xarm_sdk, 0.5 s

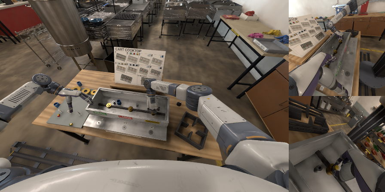R 500 -74 859, 0 -1 -100, -99 -15 0, 2, tips 14 34 123, 16 59 125, 7 44 70, -10 40 61, -21 39 55. L 442 391 1011, -44 -23 -87, -47 88 0, 96, tips 15 12 123, 21 -106 124, 4 -106 125, -13 -107 122, -28 -104 102. Base. Head 0 52. Camera 125 0 1525, 62 0 -79, 0 -100 0
right.set_servo_cartesian([500.4, -74.4, 859.5, -180.0, -0.3, -81.5])
right.set_gripper_position(20)
right.move_thumb(14.3, 34.4, 123.5)
right.move_index(15.9, 59.2, 124.7)
right.move_middle(6.6, 44.1, 70.3)
right.move_ring(-9.6, 39.9, 61.5)
right.move_little(-20.7, 39.4, 55.4)
left.set_servo_cartesian([441.8, 390.9, 1011.5, 180.0, -29.7, -151.8])
left.set_gripper_position(850)
left.move_thumb(15.1, 12.0, 123.1)
left.move_index(21.1, -105.7, 124.2)
left.move_middle(4.0, -106.2, 125.3)
left.move_ring(-12.5, -106.9, 121.6)
left.move_little(-28.1, -104.4, 102.2)
base.move(0.0, 0.0, 0.0)
head.move(-0.1, 52.0)

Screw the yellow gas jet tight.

right.set_servo_cartesian([500.9, -74.1, 859.5, -180.0, -0.1, -140.3])
right.set_gripper_position(0)
right.move_thumb(17.9, 51.3, 117.6)
right.move_index(19.3, 41.3, 118.0)
right.move_middle(6.6, 44.1, 64.5)
right.move_ring(-9.6, 40.7, 57.2)
right.move_little(-21.0, 40.3, 52.4)
left.set_servo_cartesian([441.8, 390.7, 1011.8, 180.0, -29.7, -151.8])
base.move(0.1, 0.1, 0.0)
